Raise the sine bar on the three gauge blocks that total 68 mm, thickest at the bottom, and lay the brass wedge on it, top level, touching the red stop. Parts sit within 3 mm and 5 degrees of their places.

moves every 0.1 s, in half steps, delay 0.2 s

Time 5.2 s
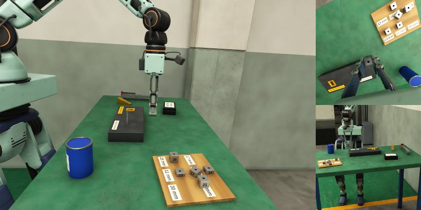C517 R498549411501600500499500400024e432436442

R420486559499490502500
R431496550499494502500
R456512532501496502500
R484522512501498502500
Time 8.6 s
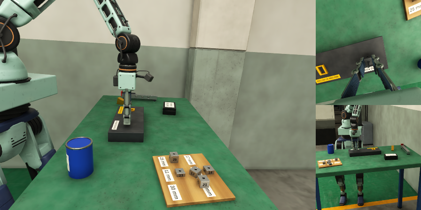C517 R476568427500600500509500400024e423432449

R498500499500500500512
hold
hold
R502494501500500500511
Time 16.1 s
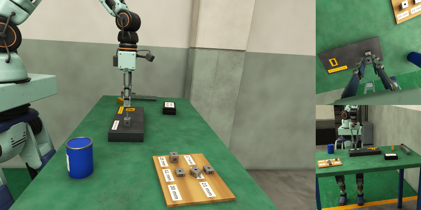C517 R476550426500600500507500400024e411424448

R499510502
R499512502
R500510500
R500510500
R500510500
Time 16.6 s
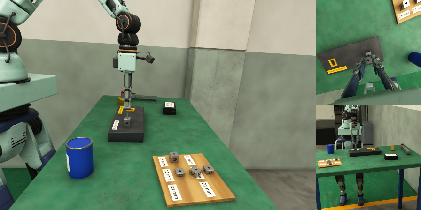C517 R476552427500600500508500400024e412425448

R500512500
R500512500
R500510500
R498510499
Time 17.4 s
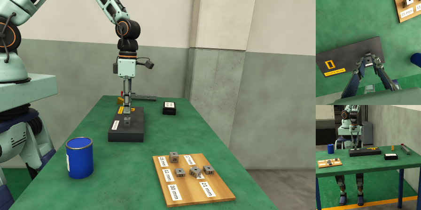C517 R476557427500600500507500400024e415427448

R500512500
R500512500
R500510500
R500510500
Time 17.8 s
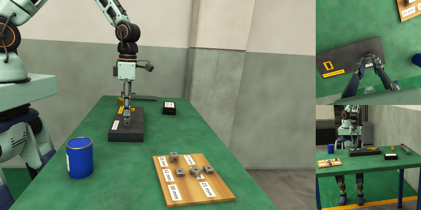C517 R476559427500600500507500400024e417428449

hold
R500500500
hold
hold
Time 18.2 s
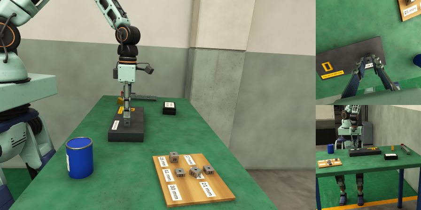C517 R476561427500600500507500400024e418429449

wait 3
R500500500500500500513
R500498500
hold
R500498500
R500494500500500500509
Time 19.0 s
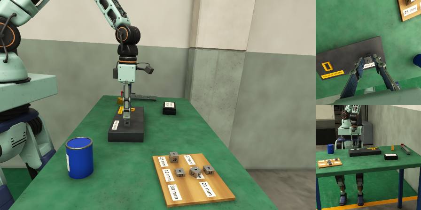C517 R476561427500600500507500400037e418429449

R500476500
R502456499
R514442485500498500500
R532442467500494500500
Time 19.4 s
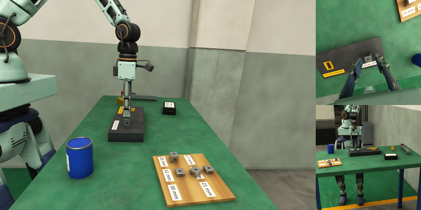C517 R476557427500600500507500400046e416428448

R551464441499486502500
R566490425499478502500
R570512419500474500500e570536469
R570518417500472500500
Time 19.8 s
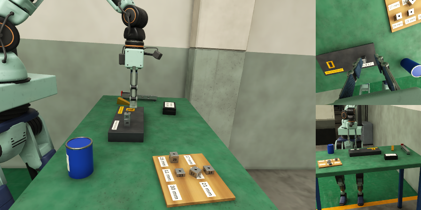C517 R484547417500600500515500401046e416425444

R570520417500470500500
R572520418501470498500
R572522418499470498500
R571520420499472498500
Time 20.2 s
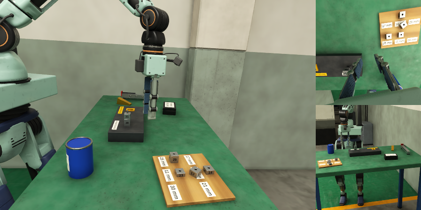C517 R500551400499600500536501407046e432434435

R571522420501472498500e557558443
R571522420501472498500
R571524420499472498500
R569526421499472498500
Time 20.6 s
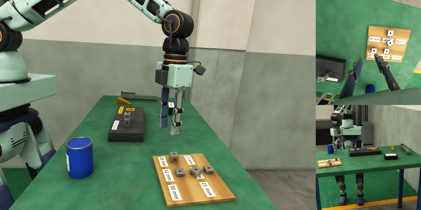C517 R516556382499600500555501417046e446446423

R561532429501480498500
R550536445501488498500
R531534469
R513530489
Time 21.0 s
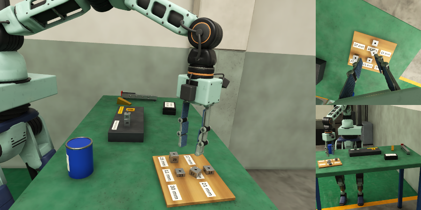C517 R530562366499600500569501428046e456462407

R504516499
R502504501499500498500
R500500500
hold
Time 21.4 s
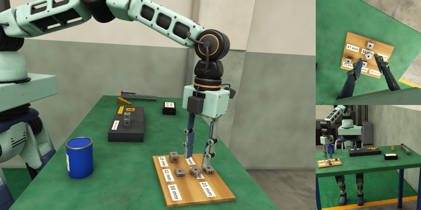C517 R533567364499600500570500429046e459471402

hold
R502514501500502500500
R500530500
R500538500501502498500
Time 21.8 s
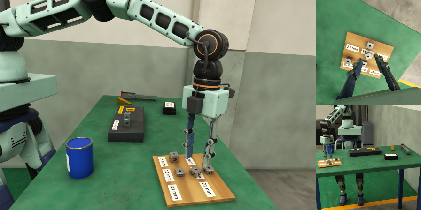C517 R533567364500600500570500429046e458470402

R500534500
R500524500
R500516500500500500470
R500508500
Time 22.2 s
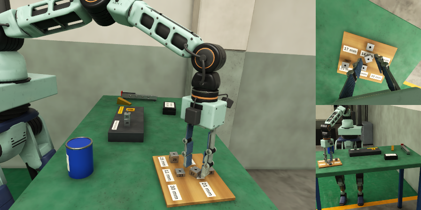C517 R533575364501600500569499428046e459473402

Re504508507
hold
hold
R500500500
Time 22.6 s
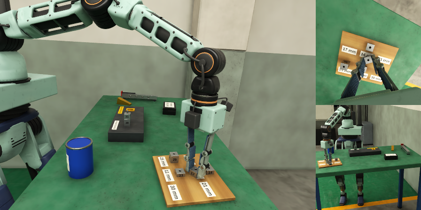C517 R533576364501600500569500428024e460475402

hold
hold
R500500500500500500490
hold
hold
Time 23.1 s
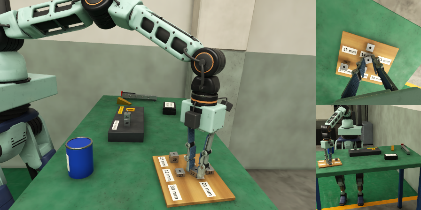C517 R533576364501600500569499428023e460475403

R500478500
R497454503
R485436519500504500500
R467432537499508502500
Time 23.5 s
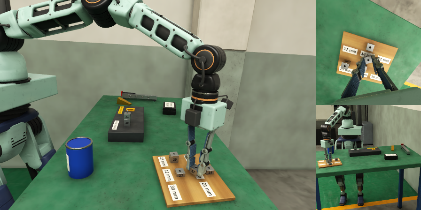C517 R533573364501600500569499428023e460474403

R451440557499516502500
R437454570499522502500
R432468577501526502500
R430474581501528502500
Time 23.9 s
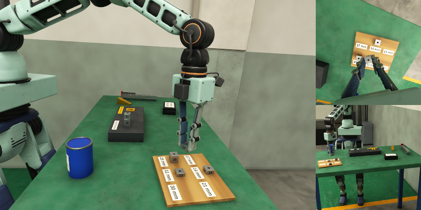C517 R524560373501600500563499422023e454458411

R431476579499528502500e451444567
R429478580499528502500e446448568
R430478581501528502500e443452559
R430478581501528502500e438452554
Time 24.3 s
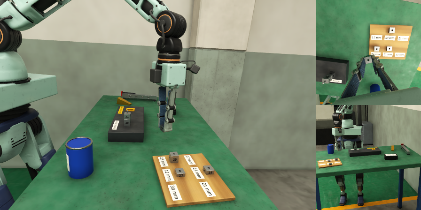C517 R509554390501600500545499411023e443443426

R431478579499528502500e435456549
R430478581499528502500e432460546
R430480581501526502500e429464541
R431484579501524502500e430468535
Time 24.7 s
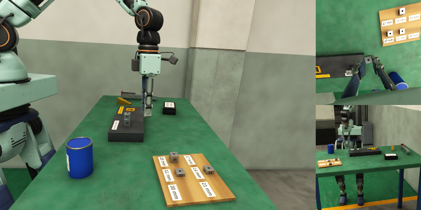C517 R493550407501600500525499403023e429432438

R437492572499520502500
R448502563499512502500
R470514535
R488522515502502501500
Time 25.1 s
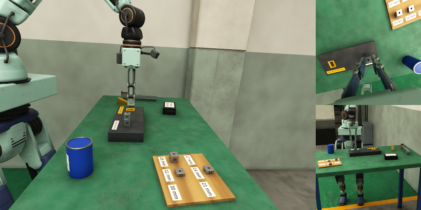C517 R478547423500600499509499400023e413424445

R497516503
R500508500
hold
R500500500
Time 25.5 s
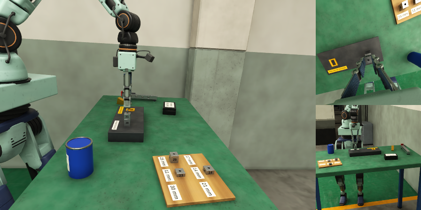C517 R476551427500600500507500400023e411424447

hold
hold
hold
R500504500
R500508500502498501500
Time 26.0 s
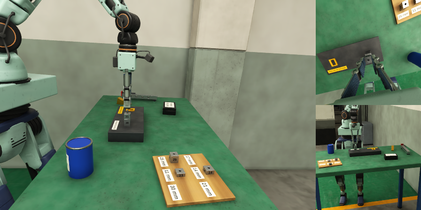C517 R476551427500600500508500400023e411424447

R501510498
R501510498
R500510500
R500510500
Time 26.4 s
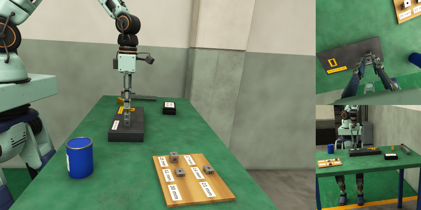C517 R476553427500600501508501400023e413425446

R500510500
R500510500
R500510500
R500508500
